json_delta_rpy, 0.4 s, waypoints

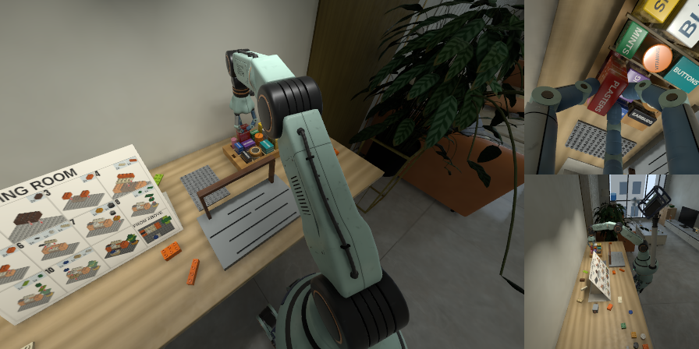R 622 -172 1069, 5 -1 -100, -100 3 -5, 25, tips 0 -23 147, 15 12 145, -15 12 145. Base. Head -36 49. Camera 35 164 1529, 53 -39 -75, -59 -80 0

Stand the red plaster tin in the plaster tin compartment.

{"arm": {"position": {"x": -0.2, "y": 0.4, "z": -41.6}, "rotation": {"roll": 0.0, "pitch": -0.1, "yaw": 0.0}, "grip": 0.07, "thumb": {"thumb_x": 0.0, "thumb_y": 10.6, "thumb_z": -4.0}, "index": {"index_x": -4.2, "index_y": -6.1, "index_z": -2.6}, "middle": {"middle_x": 4.1, "middle_y": -6.0, "middle_z": -2.6}}, "head": {"pan": 0.1, "tilt": 0.0}}
